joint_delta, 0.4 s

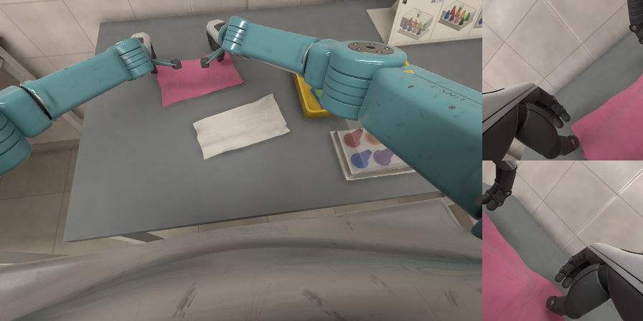R joints 71 0 -85 36 27 -28 56, 708 -24 43, 29 7 -96, 93 22 30, 25, tips 15 26 124, 21 67 125, 4 67 125. L joints 68 21 -83 63 12 -51 80, 688 167 43, 29 5 -96, -94 -16 -30, 25, tips 15 -26 124, 21 -67 126, 4 -66 125. Torso joints 335. Base. Head -9 66. Camera 118 -9 547, 40 -6 -91, -15 -99 0

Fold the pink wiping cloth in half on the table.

R526546509598559420462501t500500500i500500500m500500500 L523528516574566434457499t500500500i500500500m500500500 E500500
